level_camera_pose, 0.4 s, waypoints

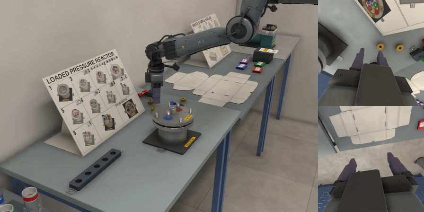R 466 411 1700, 0 100 0, 47 0 89, 94. L -7 611 1359, 0 100 -1, -12 1 99, 40. Base. Camera 1510, 0 43 90, 100 -1 0
R616603675500600500547500589094 L498653590500600499488501599040 B500500500

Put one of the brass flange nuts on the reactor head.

L496662598500600500498500600040
